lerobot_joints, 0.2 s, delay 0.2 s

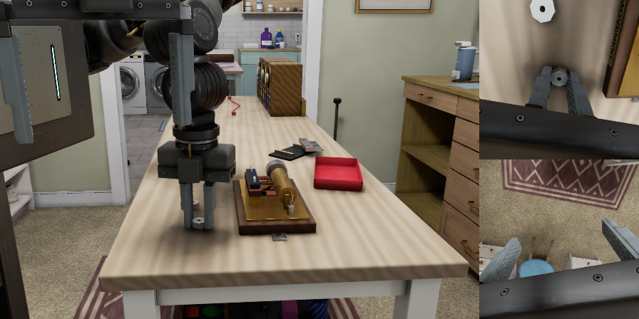R joints 146 28 -134 101 -70 44 -164, 500 -291 240, 0 0 -100, 71 71 0, 110. L joints 113 -3 -114 103 -60 17 112, 449 -8 17, 0 0 -100, 99 12 0, 22. Torso joints 635. Camera 700 -572 307, -29 91 -30, 95 31 0
{"right_j1.pos": 146.2, "right_j2.pos": 28.1, "right_j3.pos": -134.3, "right_j4.pos": 100.8, "right_j5.pos": -69.9, "right_j6.pos": 44.5, "right_j7.pos": -163.8, "right_grip.pos": 100, "left_j1.pos": 113.2, "left_j2.pos": -3.3, "left_j3.pos": -114.3, "left_j4.pos": 102.8, "left_j5.pos": -59.9, "left_j6.pos": 17.3, "left_j7.pos": 112.3, "left_grip.pos": 20, "t1.pos": 635.0}

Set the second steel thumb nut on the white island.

{"right_j1.pos": 146.2, "right_j2.pos": 28.1, "right_j3.pos": -134.3, "right_j4.pos": 100.7, "right_j5.pos": -69.9, "right_j6.pos": 44.5, "right_j7.pos": -163.9, "right_grip.pos": 100, "left_j1.pos": 113.1, "left_j2.pos": -3.4, "left_j3.pos": -114.3, "left_j4.pos": 102.7, "left_j5.pos": -60.0, "left_j6.pos": 17.2, "left_j7.pos": 112.4, "left_grip.pos": 56, "t1.pos": 634.9}
